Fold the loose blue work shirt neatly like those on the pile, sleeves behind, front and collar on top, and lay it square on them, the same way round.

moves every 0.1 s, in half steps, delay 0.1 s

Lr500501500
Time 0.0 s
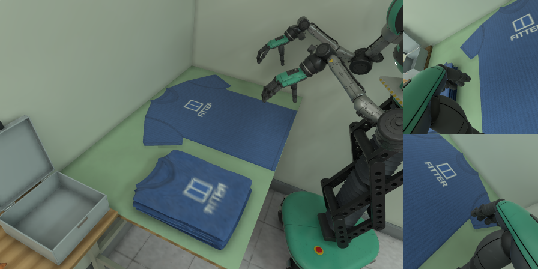C539 R590644570499600500400499508096t515488623i521606624m504606625r487607622l472604602e690627551 L578636473500600500600500492096t515512623i521394624m504394625r487393622l472396602e633608393

R500498496t500506501i500494501m500494500r500494500l500496502 L499498497t500494501i500506501m500506500r500506500l500504502
R500496491500496500500t500508501i500492501m500495500 L496496491500502500500i500507501m500501500
R502494480500492500500t500514503i500492502m500494500r500494500l500496502 L490494481499504502500t500486503i500508502m500506500r500506500l500505502
R502490467500490500500t500503500i500498500m500498500r500499500l500502499 L485492469496506503500t500497500i500502500m500502500r500502500l500498499
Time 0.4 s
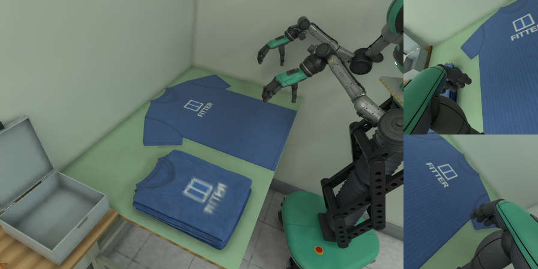C539 R590644569499600500400499506091t515494624i521599625m504602625r488601622l472601604e690627551 L577636472500600500600500491093t515506624i521401625m504397625r488399622l472399604e633607392

R504484452500486500500t500502500i500498500m500495500r500496500l500498501 L480486457495510504500t500497500i500503500m500505500r500504500l500501501
R503480440500480500500t500508501i500495501m500497501l500497502 L473482446495514504500m500505500l500503502
R504478427500474500500t501526500i500487501m500493500 L468480434493516505500t500486501i500506501m500505500r500503500
R504474418500472500500t500502500i500499500m500499500l500501499 L463478422493518505500t499500500i500500499m500502500l501500500
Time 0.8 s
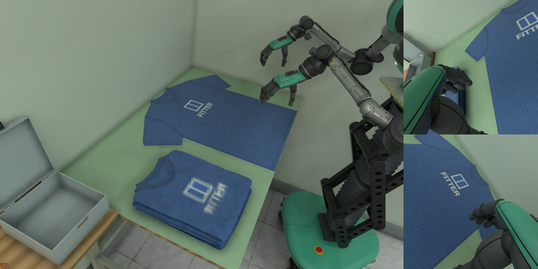C539 R591640558499600500400499494079t515502625i521595626m504597626r488597622l472599605e690627551 L572633462496600496598503482084t515502625i521404626m504403625r488403622l472401605e634605385

R506472410498468499500t500507500i500497500m500497500l501499501 L460476419492520507500t500502500i500499500m500501500l500501500
R507472408498468499500t499483499i500508499m500502500 L460476419490520506500t500507499i500497499
R510472412498466499500t500489499m500501500 L461476422490520506500e514464446
R510474416498466499500 L462476424492520507500e515464449
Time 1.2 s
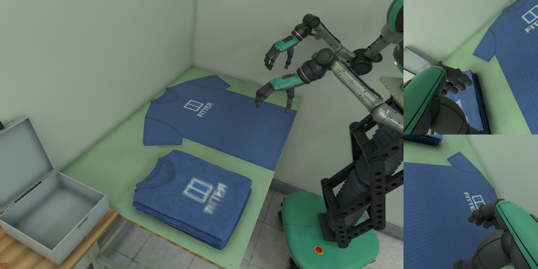C539 R592635539500600500404500471074t515505626i521593626m504595626r488597622l472598606e688627550 L564628445491599490595506468083t515501625i521404625m504404625r488403622l472403606e637599372

R511476422500466500500 L465480431492520507500e516468454
R512478424500468500500 L469484435492518507500
R513478427498468499500 L469482440493516505500
R513480430498466499500e474498486 L470482442494514503500
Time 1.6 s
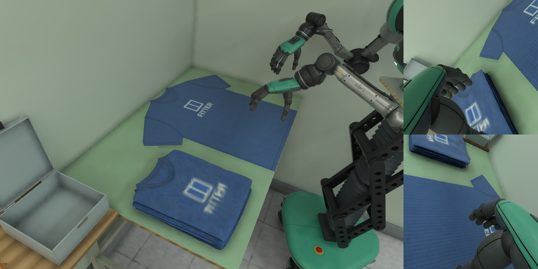C539 R595630522500600501414500449082t515498625i521596626m504596626r488597622l473597606e684627550 L556624430484598486589508455083t515502624i521404625m504404625r488403622l472403606e640592363

R514482433498466499500 L470484442495514504500
R514482433498466499500 L472486443495512504500
R515482431498466499500 L474486444495512504500
R516482433500466500500 L473486446495512504500
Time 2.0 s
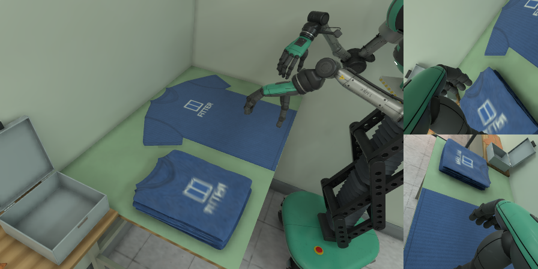C539 R598626507500600500430500429083t515498625i521596626m504596626r488597622l473597606e678626547 L550620418480597484584508446083t515502624i521404625m504404625r488403622l472403606e643588358

R517482436500466500500 L473486446495512504500
R519482437498468499500 L473486449493512505500
R519482437497468501500e469492490 L475484450493512505500
R520484438498466499500e467486502 L475486450495512504500
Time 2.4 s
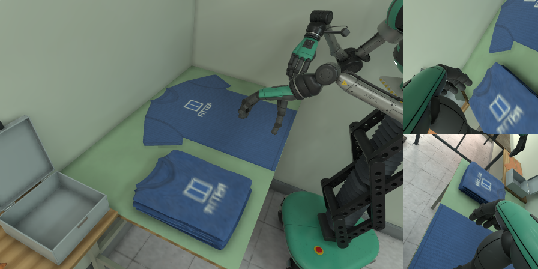C539 R602622493500600500449500414083t515498625i521596626m504596626r488597622l473597606e671625544 L544617407475595481578508438083t515502624i521404625m504404625r488403622l472403606e644585355

R521484441500466500500e466484500 L476488453495512504500
R520484443500466500500e464480503 L477488455495512504500
R520486443498468499500e463480500 L477488455495512504500
R523486446498468499500e466482495 L478490456494512503500
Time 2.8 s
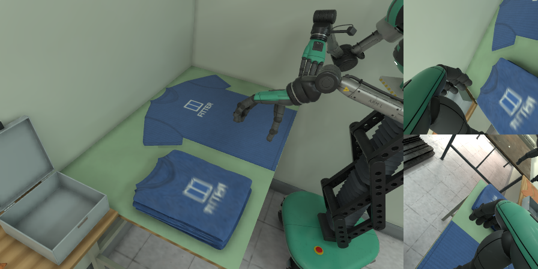C539 R606619481500600501473501404083t515498625i521596626m504596626r488597622l473597606e664622544 L539615396471594480572508431083t515502624i521404625m504404625r488403622l472403606e645583354

R523486449498466499500e466480495 L480490462494512503500
R523486449498466499500e465480492 L481488464495512504500
R524488452498466499500e467482489 L483490465495512504500
R526488453497466501500e466480491 L484494466494512503500
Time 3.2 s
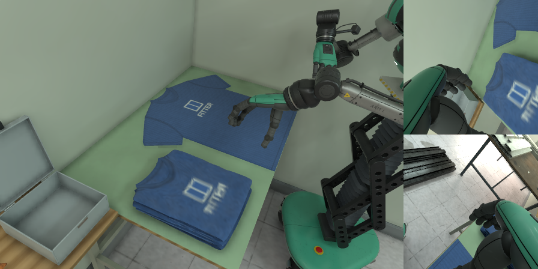C539 R611616470500600500497500400083t515498625i521596626m504596626r488597622l473597606e656617543 L534612388466592480565507424083t515502624i521404625m504404625r488403622l472403606e644581354

R526490457500468500500e470480488 L485494469494512503500
R527492460500468500500e475486479 L485494473495512504500
R524492465498470499500e478486481 L487492477495510504500
R523494471498474499500e477482492 L490496481495510504500
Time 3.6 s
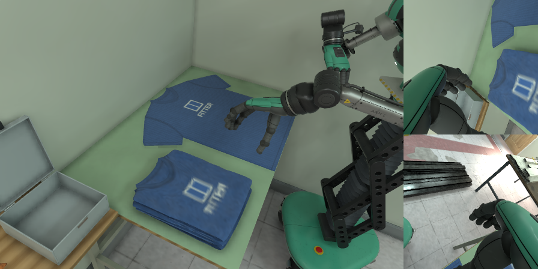C539 R617615461500600501521500402083t515498625i521596626m504596626r488597622l473597606e649613539 L531611382462590479558505418083t515502624i521404625m504404625r488403622l472403606e642581355

R520496477498480499500e481482497 L493498487495508504500
R516498484500484500500 L494500490496506503500
R511496488500488500500 L497498494
R508498493500492500500 L497498496500502500500
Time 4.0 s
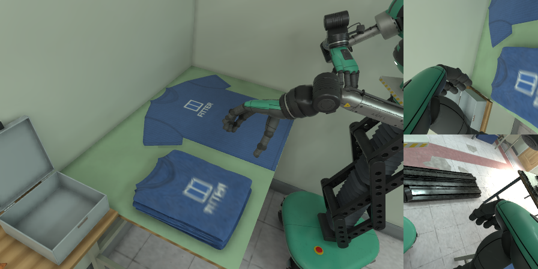C539 R621614456500600501535500406083t515498625i521596626m504596626r488597622l473597606e645610538 L529611379459589479553504415083t515502624i521404625m504404625r488403622l472403606e641581356

hold
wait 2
R500502500 L502502501
R500510500e498508504 L500510500e499518502
R500522500e494518506 L501522498e498536504
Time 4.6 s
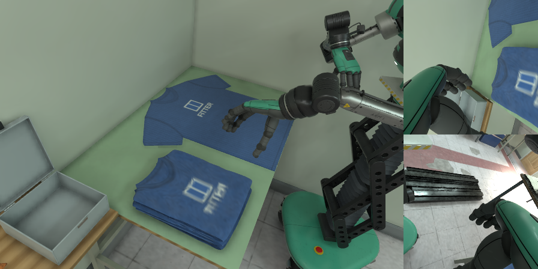C539 R621614455500600500537500407083t515498625i521596626m504596626r488597622l473597606e645610537 L529611379459589479553504415083t515502624i521404625m504404625r488403622l472403606e641581356

R500536500e493532508 L500538500e497552505
R500542500e493538508 L499544502e497556505
R500550500e496542507 L499552502e498560504
R500550500498500499500e498544508 L500552500e498558504
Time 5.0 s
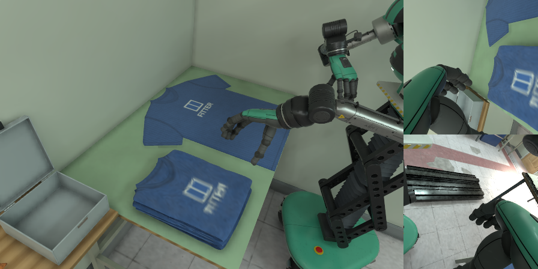C539 R621621455500600501537500407083t515498625i521596626m504596626r488597622l473597606e644615538 L529618378459589479553504415083t515502624i521404625m504404625r488403622l472403606e641590357

R500546500e495544504 L500546500e499554502
R500540500e494542503 L500540500e497550501
R500540500e492542502 L500540500e497550501
R500542500e494542503 L500542500e498550499
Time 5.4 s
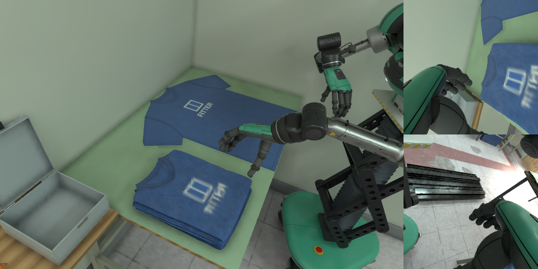C539 R621632455501600500537500407083t515498625i521596626m504596626r488597622l473597606e643625540 L529629378459589479553504415083t515502624i521404625m504404625r488403622l472403606e640602358

R500540500e492542502 L502540501e498548499
R500540500e492542502 L500540500e496548498
R500542500e492544502 L500542500498500499500e496548500
R500544500e492546502 L500544500e496550498
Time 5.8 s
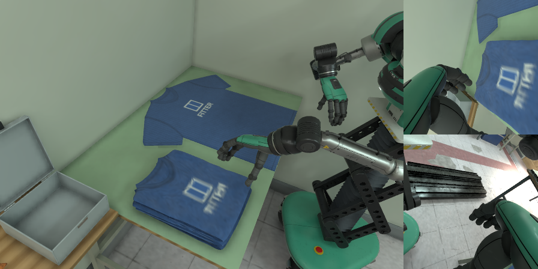C539 R621641455501600500537500407083t515498625i521596626m504596626r488597622l473597606e642634540 L529638378459589479553504415083t515502624i521404625m504404625r488403622l472403606e640613357

R499542502e490546501 L500542500e496550498
R499544502e492546502 L500544500e497552496
R500540500e490544501 L500540500e497550496
R503540499e490544501 L500540500e497550496
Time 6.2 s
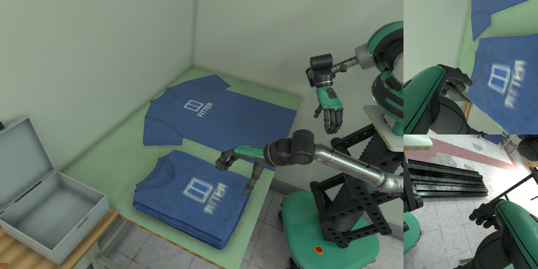C539 R621650455501600500537500407083t515498625i521596626m504596626r488597622l473597606e640644541 L529648378459589478553503415083t515502624i521404625m504404625r488403622l472403606e639623357

R502540501e489544503 L501540498e497550496
R500542500e486544504 L502540501e497552496
R500538500e485544503 L500536500e497552496
R502532501e482542499 L500530500e496550495
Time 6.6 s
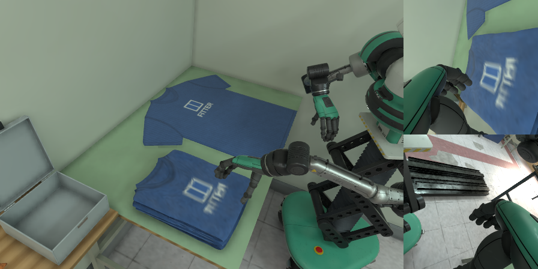C539 R621659455501600500537500407083t515498625i521596626m504596626r488597622l473597606e638654542 L529656378459589478553503415083t515502624i521404625m504404625r488403622l472403606e639634356

R500520500e484528500 L500518500e496536498
Re490510501 L502506501502500501500e498520499
R503500499 Le502506501
hold
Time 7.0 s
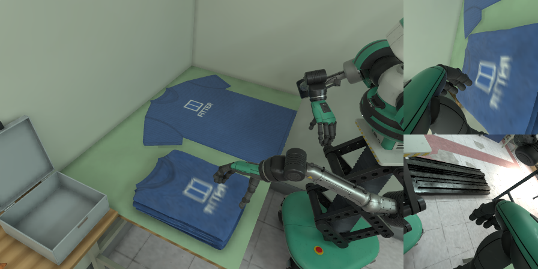C539 R621664455501600500537500407083t515498625i521596626m504596626r488597622l473597606e634660542 L529661378459589479553504415083t515502624i521404625m504404625r488403622l472403606e638642355

L502502501
hold
hold
B501501497
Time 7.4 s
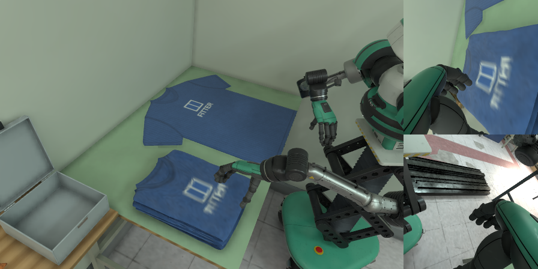C539 R621664455501600500537500407083t515498625i521596626m504596626r488597622l473597606e635659542 L529660378459588479553504415083t515502624i521404625m504404625r488403622l472403606e638642355

B502504490
B503508481
B504512471
B506515462
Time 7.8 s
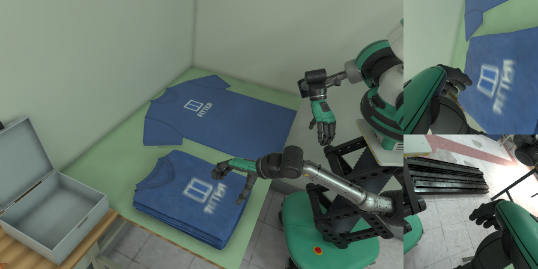C539 R620664456501600500535499406083t515498625i521596626m504596626r488597622l473597606e636660542 L526660382458588480550504414083t515502624i521404625m504404625r488403622l472403606e634642356

B508518454
B510521446
B511524439
B512527433
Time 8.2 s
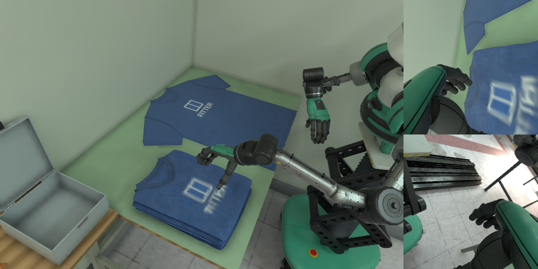C539 R616664459500600500522500402083t515498625i521596626m504596626r488597622l473597606e643660542 L513660398456589486538504408083t515502624i521404625m504404625r488403622l472403606e616642357

B513529428
B514531423
B515531420
B516532417
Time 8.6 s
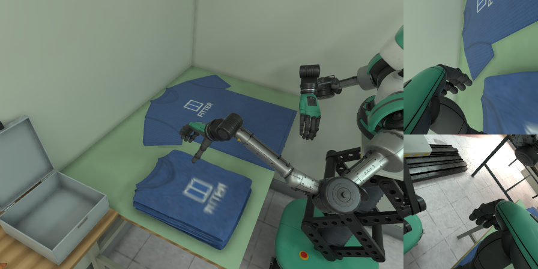C539 R610664464500600500501500400083t515498625i521596626m504596626r488597622l473597606e653660540 L496660426454589495518504402083t515502624i521404625m504404625r488403622l472403606e589642365

B516533417
B515533417
B515532418
B515531420
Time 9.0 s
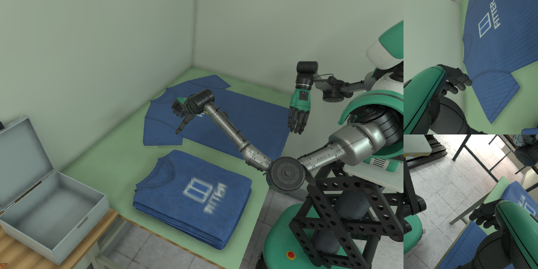C539 R603664472500600499477500403083t515498625i521596626m504596626r488597622l473597606e665660535 L484661463454589507494504400083t515502624i521404625m504404625r488403622l472403606e559642381

B514530424
B513528429
B512526434
B510524440
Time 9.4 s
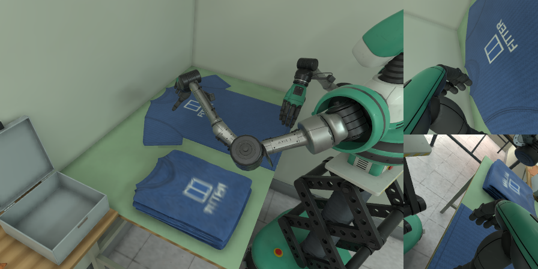C539 R600664480500600499455500411083t515498625i521596626m504596626r488597622l473597606e674660528 L481661499457589517471504404083t515502624i521404625m504404625r488403622l472403606e537642402

B509521447
B508518455
B506514464
B504511473
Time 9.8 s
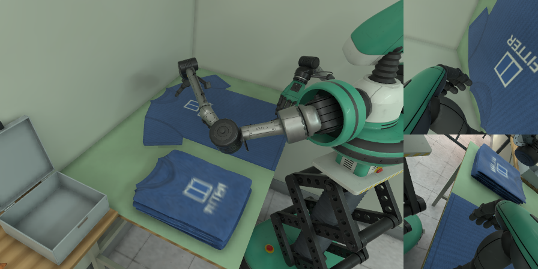C539 R599664487500600499442500419083t515498625i521596626m504596626r488597622l473597606e680660522 L484661524460589524456504410083t515502624i521404625m504404625r488403622l472403606e524642419

B503507482
B502504491
hold
hold
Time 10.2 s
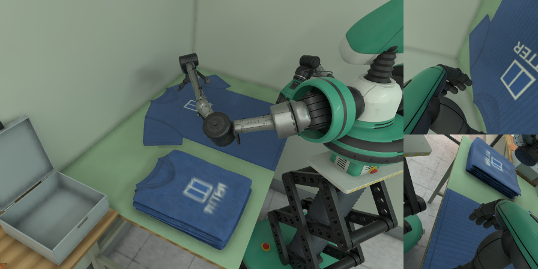C539 R599664489500600499437500422083t515498625i521596626m504596626r488597622l473597606e681660520 L487661533462589526451504413083t515502624i521404625m504404625r488403622l472403606e520642426

hold
R497500494 L495502497
R491502488500498500500 L484506496
R485506478500494500500 L470512493500498500500
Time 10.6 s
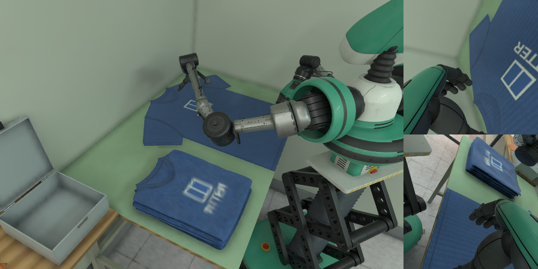C539 R598664489500600499437500422083t515498625i521596626m504596626r488597622l473597606e681660520 L486661533461589526451504413083t515502624i521404625m504404625r488403622l472403606e520642426

R478512470500492500500 L459516491500496500500
R475516463500492500500 L453522490498496499500
R473518462500492500500 L450524491498496499500
R475522463500492500500e479498497 L453528490500496500500
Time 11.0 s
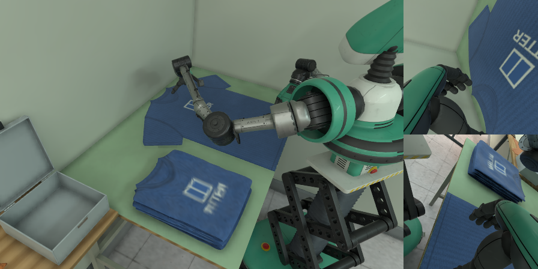C539 R594666483500600499441500419083t515498625i521596626m504596626r488597622l473597606e676660518 L478664531461589525453504412083t515502624i521404625m504404625r488403622l472403606e520642427

R475528466502492501500e485490506 L455532491500494500500
R478530470501492503500e486494501 L456534492
R480530473499490502500 L460534494498496499500
R484532475499490502500 L464536494498494499500
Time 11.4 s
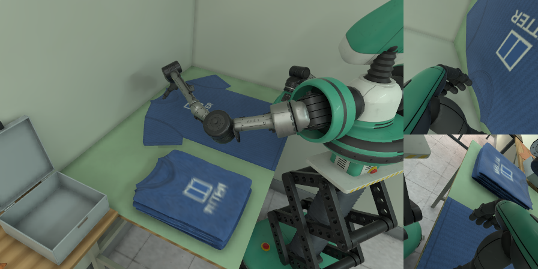C539 R589672476500600500446500416083t515498625i521596626m504596626r488597622l473597606e671659518 L468671529461589523456504410083t515502624i521404625m504404625r488403622l472403606e520642430

R486534476500492500500 L468538496500494500500
R490536481500492500500 L469538499500496500500
R490538485500492500500 L470538500500496500500
R492542489500494500500 L474542502
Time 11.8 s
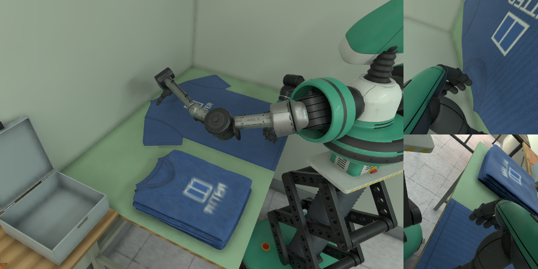C539 R586679471500600500452500412083t515498625i521596626m504596626r488597622l473597606e669661515 L461679528462590521459504409083t515502624i521404625m504404625r488403622l472403606e521643435

R494544490 L477544501
R495546493 L483544502
R497544496 L487542502
R499534497 L490530501
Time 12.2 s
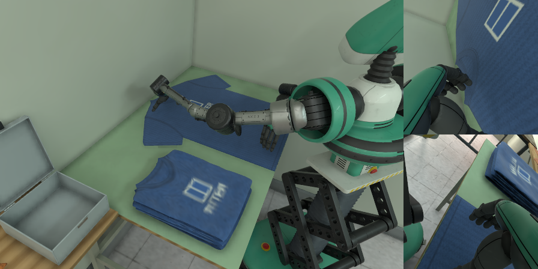C539 R584689469501600500454500411083t515498625i521596626m504596626r488597622l473597606e669664513 L456689528462590521460504408083t515502624i521404625m504404625r488403622l472403606e523642441

R501520498 L495518502
R501508498 L497508501
hold
R500500500
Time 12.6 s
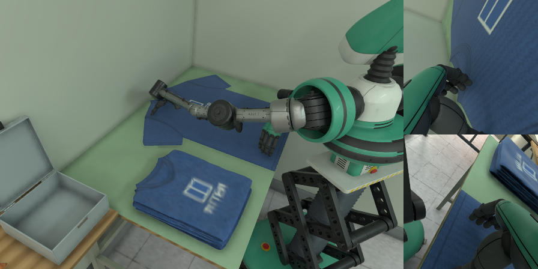C539 R584694468501600500454500411083t515498625i521596626m504596626r488597622l473597606e670665512 L455694529461590521460504408083t515502624i521404625m504404625r488403622l472403606e524641445

hold
hold
R501502498 L501502498
R501504498 L501504498
R500506500 L500506500
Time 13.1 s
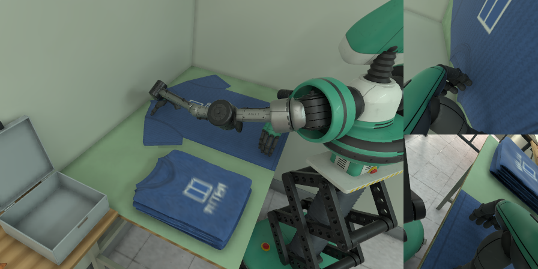C539 R584694468500600500454500411083t515498625i521596626m504596626r488597622l473597606e670666512 L455694529461590521460504408083t515502624i521404625m504404625r488403622l472403606e524641445

R500506500 L502506501
R500508500 L502506501
R500506500 L500506500
R500506500 L500506500
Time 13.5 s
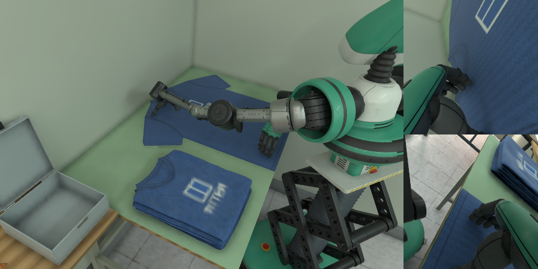C539 R584696468500600500454500411083t515498625i521596626m504596626r488597622l473597606e670666511 L455695529461590521460504408083t515502624i521404625m504404625r488403622l472403606e525641445

R500506500 L500506500
R500506500 L500508500
R500506500t500502500m500499500r500495500 L500508500
R500508500t500507501i500498500m500498500l500496502 Lt501500500
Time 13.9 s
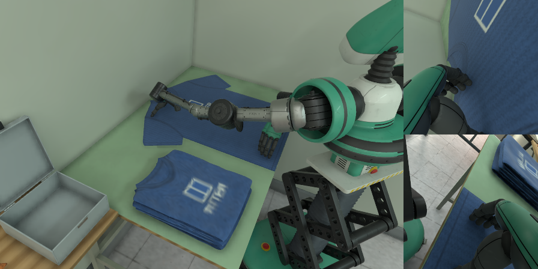C539 R584697468500600500454500411083t515498625i521596626m504596625r488597622l473597606e671666511 L455696529461590521460504408084t514502624i521404625m504404625r488403622l472403606e525641446

Rt500510501i500496500m500497500r500495500
Rt500508500l500496502
Rt500504500i500498500r500498500 L498508499
Rr500498500l500498501 L498510499
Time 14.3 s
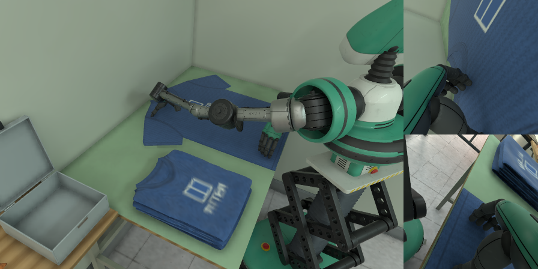C539 R584697468500600500454500411076t515503625i521593626m504595625r488592622l473593608e671666511 L455696529461590521460504408084t514503624i521404625m504404625r488403622l472403606e525641446

Rm500497500r500497500l500497501 Lt502500500i500501501
Rt501500500
hold
Lt503499501i501501500
R501506503500500500500t501500500
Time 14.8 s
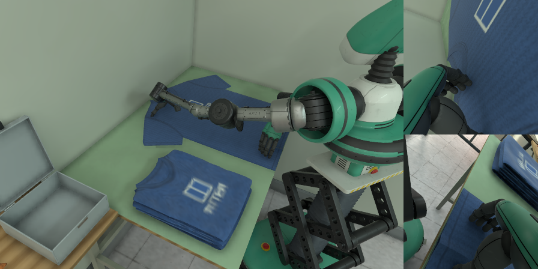C539 R584697468500600500454500411075t515503625i521593626m504593625r488588622l473590609e671666511 L455696529461590521460504408084t514503624i521404626m504404625r488403622l472403606e525641447

hold
hold
R499506502t501503500i500498500r500499500 Lt502498500i500502500m500503500r500503500l501512503
Rt501516500i500492500m501495500 Lt501493500i500508500m500508500r500509500l501514503
Rt502532497i500483500m501490500 Lt501489500i500512500m500512500r500512500l500513503
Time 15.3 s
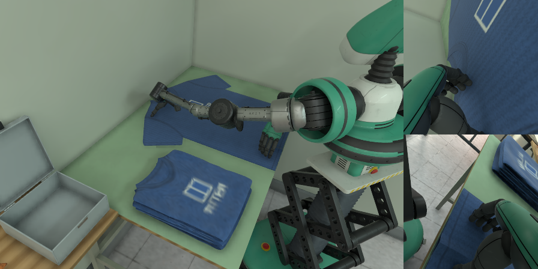C539 R584697468499600500454500411075t514503625i521593626m504593625r488588622l473590609e671666511 L455696529461590521460504408083t514503625i521404625m504405625r488404622l472405607e525641447

Rt503543492i500477499m500486499r500498500l500498500 Lt501488500i500512500m500512500r500512500l500508501
Rt504539489i500477497m500485498r500494500l500494500 Lt501488500i501513500m500512500r500512500l500506500
Rt503529488i500476495m500481498r500489500l500489500 L501510498t501489500i501513500m500505500r500505500
Rt501510496i500484496m500485499r500485500l500485500 Lt502488500m500505500r500505500
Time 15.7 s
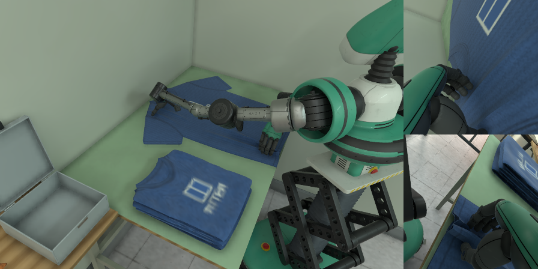C539 R584697468499600500454500411019t517541619i521573625m504579624r488586622l473587609e671666511 L454696529461590521460504408063t513494624i520413625m504419625r488418622l473420609e525641447

R499504502t499497503i500493499r500484500l500485500 Lt502493500i500504500r500504500
R499506502t499491505i500497500m500496501r500487500l500488500 L499512497t503478497i500512499m500508499r500505500l500502500
Rt498489506i500498501r500491500l500492500 Lt504465490i500520496m500513497r500506500l500504500
Rt498489505i500500501m500499501r500495500l500495500 Lt504463488i500523495m500514496r500505500l500505500
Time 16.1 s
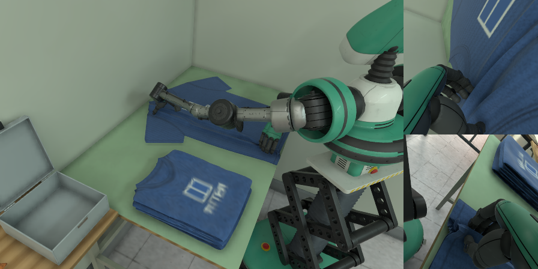C539 R584697468499600500454499411004t517546618i521564623m504565623r488568622l472569609e671667511 L455696529461590522460505408046t514483624i520420625m504424625r488424622l473423609e525641446

R500508504t499492503i500501501r500496500l500497500 Lt502479493i500517497m500511498r500508500l500508500
Rm500499501r500497500l500497500 Lt500500501i501507500m500507500r500509500l500509500
Rt500495501 Lt499508504i501503501m500504501r500509500l500508500
Rt500495502i500502501 Lt498509504i501502501m500504501r500507500l500507500
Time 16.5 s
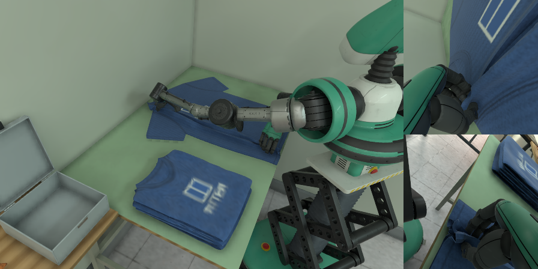C539 R584697468499600499454499411012t516536622i521563624m504565624r488562622l472564609e671667511 L455696529461590522460505408004t517455618i520436623m504437623r488433622l472431609e525641447

Rm500500501r500499500 L499512497t498508504i500501501r500505500l500505500
R501508503t500495502 Lt499507503i500500501m500501501l500504500
Rt500496501r500499500l500499500 Lm500501501r500503500l500503500
R498508504r500498500 Li501500501r500503500l500503500
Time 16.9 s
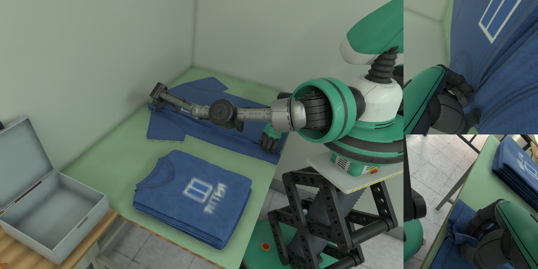C539 R584697468499600500454499411014t515534623i521563624m504564625r488561622l472563609e671667511 L455696529461590522460505408012t516465622i520437624m504440624r488440622l472439609e525641446

Lt500503501
Rl500499500 Lm500501500r500502500
Ll500501500
Lm500501500r500501500
hold
